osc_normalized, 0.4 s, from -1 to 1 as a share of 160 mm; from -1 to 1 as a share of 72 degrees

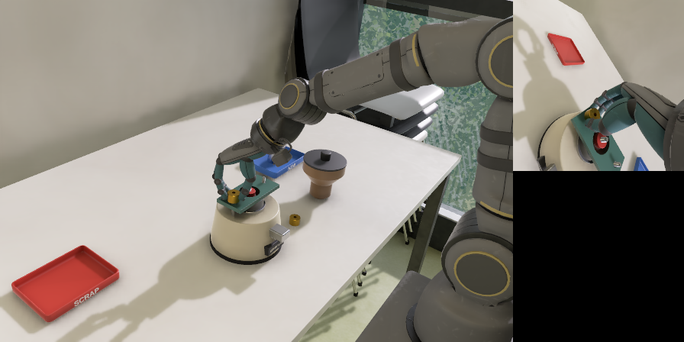R 470 36 874, -1 -1 -100, 94 34 -1, 15, tips 13 25 104, 20 54 106, 5 53 105. Base. Camera 27 594 1334, 50 -71 -50, -79 -61 6

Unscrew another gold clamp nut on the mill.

[0.000, -0.001, 0.007, 0.000, -0.001, 0.575, 0.99, 0.000, 0.000, 0.000, 0.000, 0.000, 0.000, 0.000, 0.000, 0.000, 0.000, 0.000, 0.000]
